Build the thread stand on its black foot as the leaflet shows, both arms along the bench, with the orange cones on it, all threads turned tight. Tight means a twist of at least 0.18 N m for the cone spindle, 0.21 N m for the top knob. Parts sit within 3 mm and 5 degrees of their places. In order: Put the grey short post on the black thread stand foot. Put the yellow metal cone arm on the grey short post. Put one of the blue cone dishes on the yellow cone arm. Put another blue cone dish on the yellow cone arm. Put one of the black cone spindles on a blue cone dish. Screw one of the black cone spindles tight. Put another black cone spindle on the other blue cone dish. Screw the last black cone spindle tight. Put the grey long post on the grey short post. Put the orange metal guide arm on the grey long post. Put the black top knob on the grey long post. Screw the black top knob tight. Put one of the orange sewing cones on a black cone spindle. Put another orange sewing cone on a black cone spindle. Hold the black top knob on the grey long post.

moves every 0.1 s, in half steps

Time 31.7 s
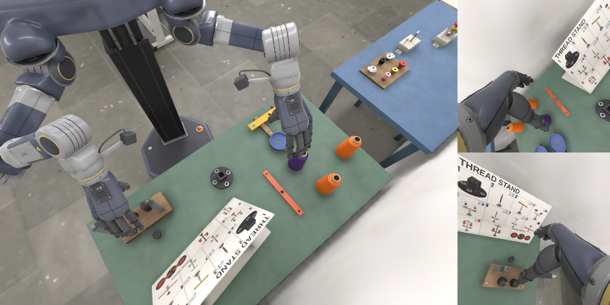C566 R438643278500600500542500409096t515488623i521606624m504606625r487607622l472604602e356626300 L536632323500600500458500591096t515512623i521394624m504394625r487393622l472396602e541628407

R498498501 L498498501
R498496501 L498494501
R498486501e500488500 L496486502e499486498
R497472504e500474500 L496474502e500474500
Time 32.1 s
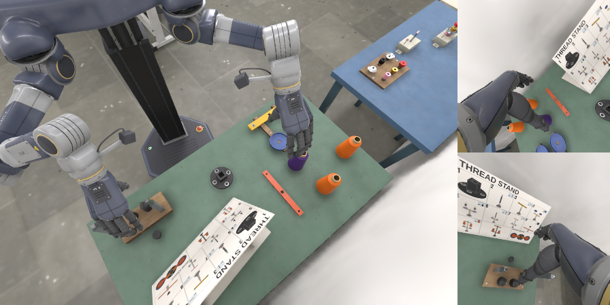C566 R438640277500600500542500409096t515488623i521606624m504606625r487607622l472604602e356625300 L536630323500600500458500591096t515512623i521394624m504394625r487393622l472396602e541627406

R497462504e500464500 L499462503e499464498
R496454502e502458499 L499452503e500456496
R498446501e504454498 L498446501e501452493
R498456501e504460498 L496454502e500460496
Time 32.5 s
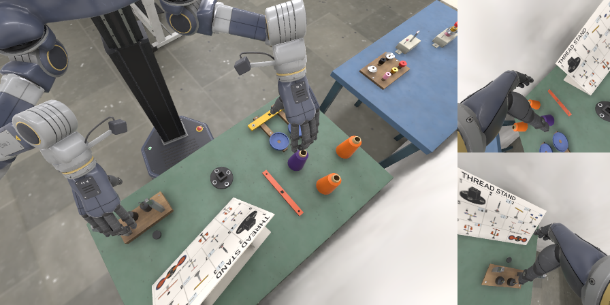C566 R438630278500600500542500409096t515488623i521606624m504606625r487607622l472604602e356616300 L536619323500600500458500591096t515512623i521394624m504394625r487393622l472396602e541618406

R498466501e502466499 L496464502e499466498
R498468501e500468500 L498468501e499468498
R498462501e502466499 L499464503e499464498
R497462504e500464500 L499462503e499464498
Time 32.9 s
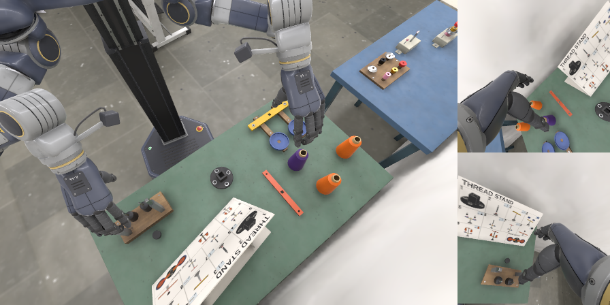C566 R438622277500600500542500409096t515488623i521606624m504606625r487607622l472604602e357608300 L536612323500600500458500591096t515512623i521394624m504394625r487393622l472396602e541610406

R497460504e500460500 L498458501e499460498
R498456501e502458499 L496456502e499456498
R498456501e502458499 L496456502e499458498
R498456501e500458500 L498456501e499458498
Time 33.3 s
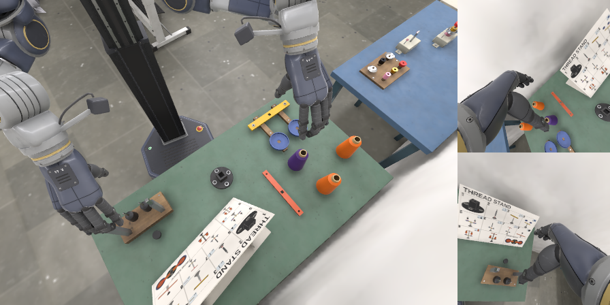C566 R438613278500600500542500409096t515488623i521606624m504606625r487607622l472604602e357598300 L536602323500600500458500591096t515512623i521394624m504394625r487393622l472396602e541600406

R498458501e500458500 L498456501e499458498
R496460502e500460500 L497460504e500460500
R497468504e498466501 L497468504e500466500
R499478503e498476501 L498478501e498476501
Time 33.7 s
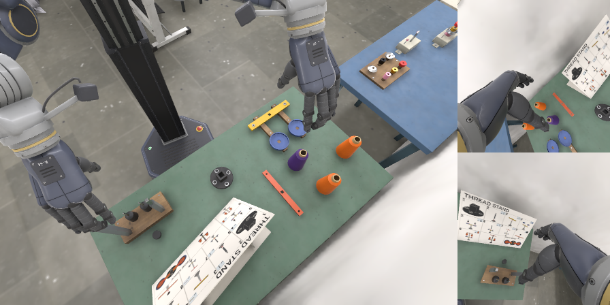C566 R438605278500600500542500409096t515488623i521606624m504606625r487607622l472604602e356589300 L536594323500600500458500591096t515512623i521394624m504394625r487393622l472396602e541591406

hold
hold
hold
hold
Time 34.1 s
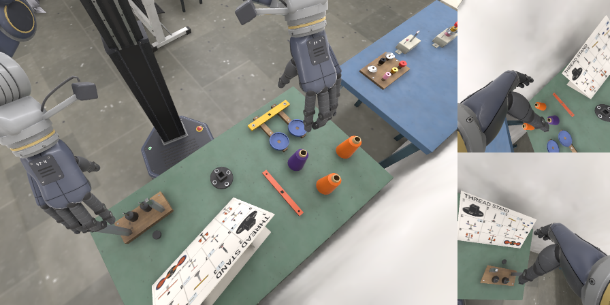C566 R438605278500600500542500409096t515488623i521606624m504606625r487607622l472604602e356588300 L536594322500600500458500591096t515512623i521394624m504394625r487393622l472396602e541590407

hold
B500500502
B503501512
B508503529
B512505545
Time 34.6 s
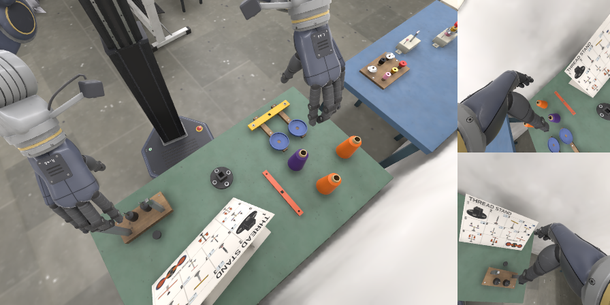C566 R444604278500600500546500411096t515488623i521606624m504606625r487607622l472604602e362588297 L540593327500600500454500589096t515512623i521394624m504394625r487393622l472396602e542590411

B514506554
B514506555
L498498505 B512505547
B508503532
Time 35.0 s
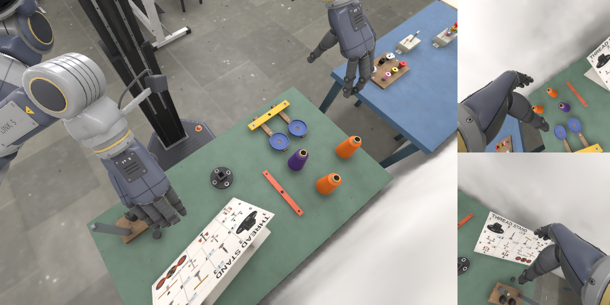C566 R472605280499600500559501420096t515488623i521606624m504606625r487607622l472604602e387588286 L559594344499600500441499581096t515512623i521394624m504394625r487393622l472396602e546590428

B503501514
hold
hold
hold
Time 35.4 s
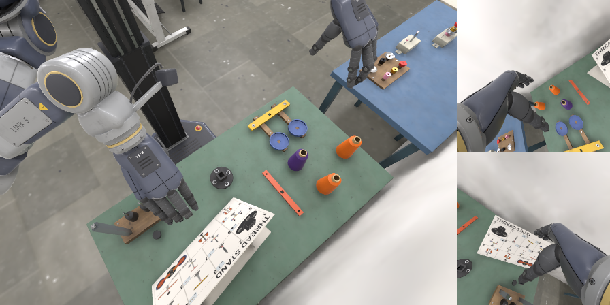C566 R475604282500600500561500421096t515488623i521606624m504606625r487607622l472604602e390588285 L560594348500600500439500579096t515512623i521394624m504394625r487393622l472396602e546590431

hold
R503500501
hold
hold
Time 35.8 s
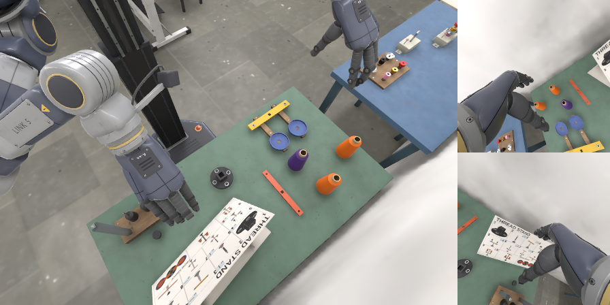C566 R475605281499600500561500421096t515488623i521606624m504606625r487607622l472604602e390588285 L560594347500600500439500579096t515512623i521394624m504394625r487393622l472396602e546590430

hold
hold
hold
Lr500502500
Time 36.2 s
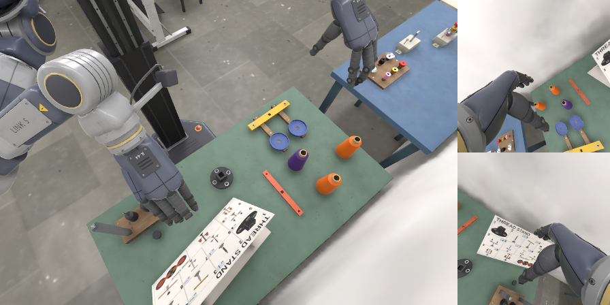C566 R475605282500600500561500421096t515488623i521606624m504606625r487607622l472604602e390588285 L560594348500600500439500579096t515512623i521394624m504394625r487393622l472396602e546590430

Li501500500m501500500r500520501l501508504
Li502500500r501552487l503537506
Li502500500m502500500r502562457l507561486
Lr502541448l506553460
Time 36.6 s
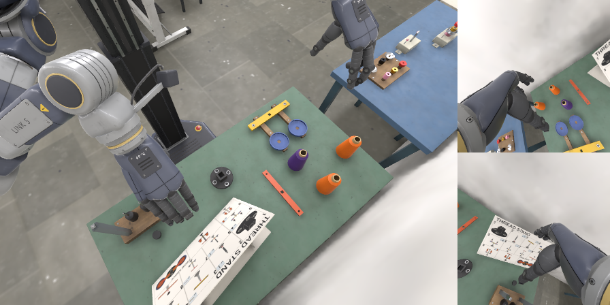C566 R475605282500600500561500421096t515488623i521606624m504606625r487607622l472604602e390588285 L560594348500600500439500579096t515512623i523395624m505394625r488447606l475436607e546590430

Lr502513462l504526456
Lr501501488l500503475
Lr500500498l500500492
Lr500500497l501500495
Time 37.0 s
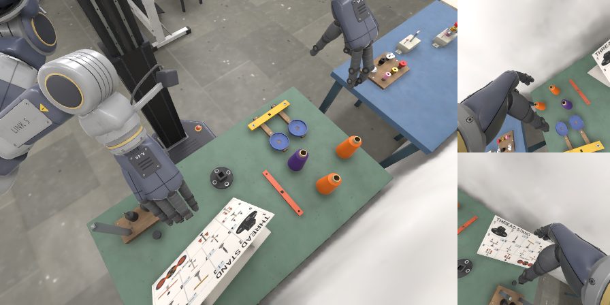C566 R475605282500600500561500421096t515488623i521606624m504606625r487607622l472604602e390588285 L560594348500600500439500579096t515512623i523394624m506394625r490460570l478461564e546590430

Rr500499500 Ll500500496
Ri501500500m501500500r500480501l501492504 Lr500500498l501500498
Ri502500500m502500500r501448487l503463506 Lr500500499l500499499
Ri502500500r502438457l507439486
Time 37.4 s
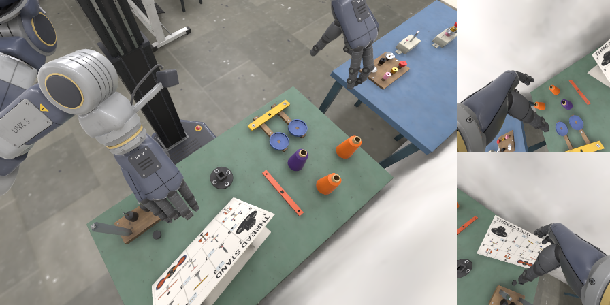C566 R475605282500600500561500421096t515488623i522605624m505606625r488581621l473591608e390588285 L560594348500600500439500579096t515512623i523394624m506394625r490460567l479461560e546590430

Rr502459447l506448460
Rl504474456
Rr501499488l500497475
Rr500500498l501500492
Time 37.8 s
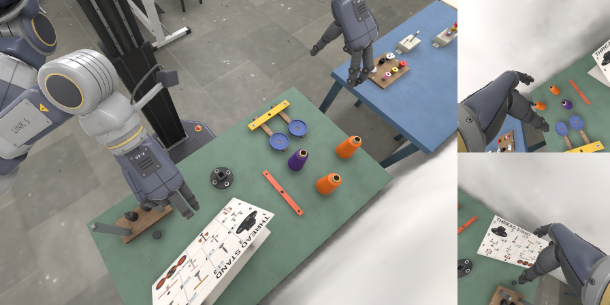C566 R475605282500600500561500421096t515488623i523606624m506606625r490540569l478538565e390588285 L560594348500600500439500579096t515512623i523394624m506394625r490460566l479461560e546590430

R496500500t500504501i500493501m500496500r500500497l501501495 L496498500t500496501i501507501m500504500
R487504498t500512501i500485501m500488500l500500496 L488498500497500504500t500488501i501515501m500512500
R477508495500498500500i501486501m500488500 L479498495495500507500i500514501m500512500
R456514486500494500500t500513500i501489500m500488500l500500499 L460500490491500512500t500487500i500511500m500512500
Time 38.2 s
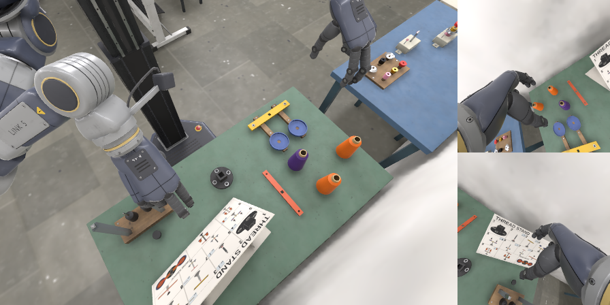C566 R473606281499600500562500421081t515498624i523592626m506596625r490540566l478539560e387589285 L558594347497600498439499579081t515502624i524408626m506404625r490460566l479461560e546591430

R437522477500494500500t500512500i500489500m500488500 L442500486485500518500t500488500i500511500m500512500
R420530471500492500500t500513500i500489500m500488500e415538519 L429498482481500524500t500487500i500511500m500512500
R409534468500490500500t500506500i500496500m500489500e404542530 L419498478480500527500t500487500i500511500m500512500
R406536465500492500500t500504500i500497500m500495500e408548539 L417500477479500528500t500489500i500505500m500512500
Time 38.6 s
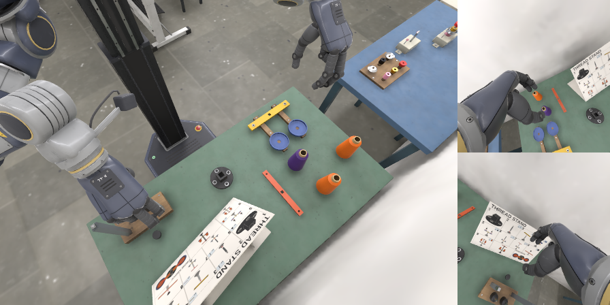C566 R456612274499600500567500425054t515511624i524580626m506582625r490540566l479539560e369598290 L543594342480597485439500579052t515487624i524421626m506419625r490460566l479461560e544598427

R406536465500492500500t500503500m501497500e412548548 L417502477477502529500t500492500i500506500m500505500
R408536466500490500500i500498500e418542554 L421508477479502528500t500498500m500505500
R409536468500490500500t500512499i499493499m500493499r500501498l500500498 L423516476480500527500t500498500
R408536466500490500500t500503500i500498500m500498500r500501500l500500499 L427532474485500522500t500494499i500504499m500505499r500499499l500500499e475558491
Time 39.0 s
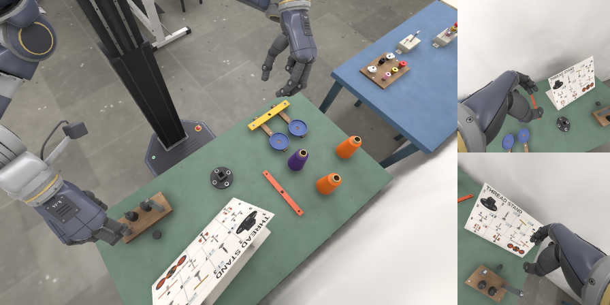C566 R436620266500600500572500430046t515516624i524577625m507577625r490540566l479539559e351608302 L524596336461587470439500579038t515480624i524427626m506427625r490460566l479461560e540610424

R408534466500490500500t500499500i500501500m500501500l501500500 L433550473487500518500t500498500i500501500m500501500r500499500l501500500e468562495
R407534467500492500500r500500501 L437564473489500513500l501500500e458570498
R409536468500492500500l500500501 L439574472490500510500e450574500
R420532471500492500500 L441580471492500511500e442574502
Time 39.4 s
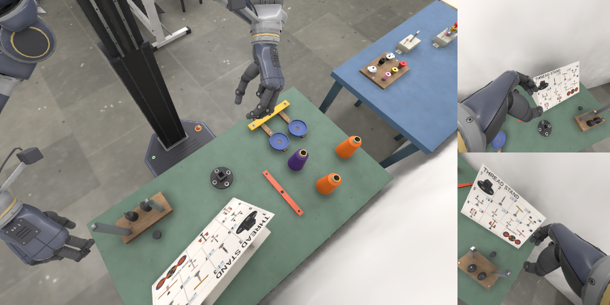C566 R418628259500600500576500435047t515516624i524578625m507578625r490540566l479539559e340615315 L511607330452580463439500579034t515478624i524428626m506428625r490459566l479461559e531625424

R432526476499492503500 L442580470492500511500e434570504
R453516485 L443580472491500509500e429566507
R473510492500498500500 L443580472493500508500e423562510
R487502498 L443580472493500508500e417556511
